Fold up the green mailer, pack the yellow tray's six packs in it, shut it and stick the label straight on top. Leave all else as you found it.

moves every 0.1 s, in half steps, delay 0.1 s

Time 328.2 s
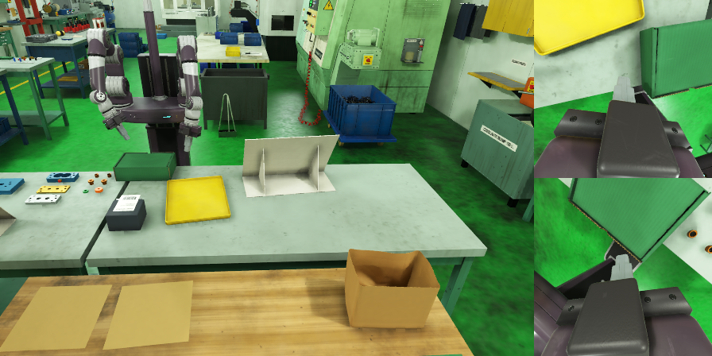C530 R331678650542591501439530426000e304566684 L408686630484597482406491533000e409570677

L459516333438562435500
L433496334436562434500
Re499500498 L403476347432562436500e412560468
L385460372432556440500
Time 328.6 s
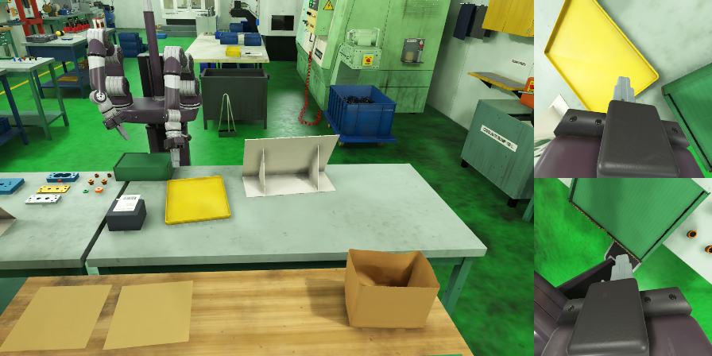C530 R331678650542591502439530427000e304566685 L399689595511583445437549561000e396580663

L376452403437550445500
L376448430443542453500
L386454456449532461500
L410460476459524471500
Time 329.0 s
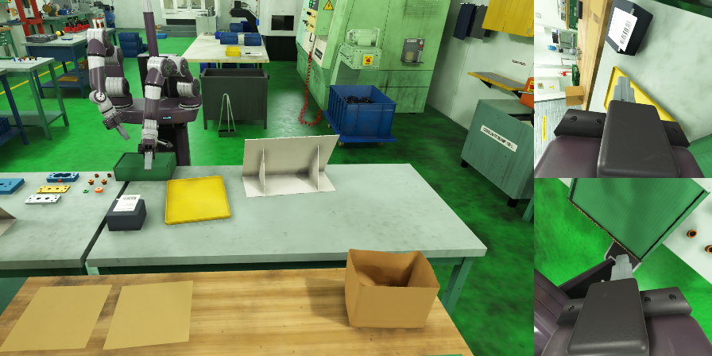C530 R330678650542591501439530427000e304566685 L374680576512548413483587546000e379592660

L437472491470516481500
L468484498484508490500
hold
L501496502
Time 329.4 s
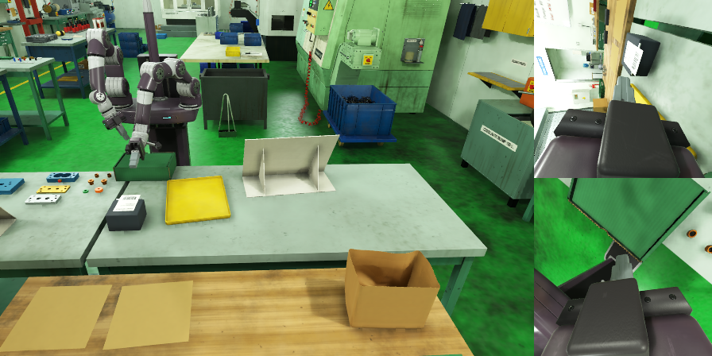C530 R330678650542591502439530427000e304566684 L363676573508531405498595531000e370597660

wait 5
L504498503
hold
hold
hold
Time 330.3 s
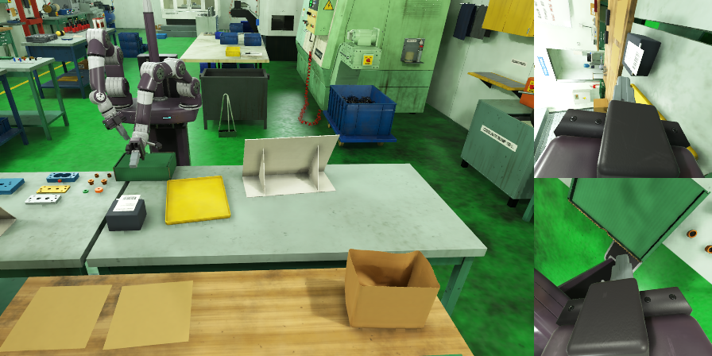C530 R330678650542591502439530427000e304566684 L363675573508531405498595531000e370597660

L501514488500502500514
L503532470500502500518
L505550451
L504562440498500501512
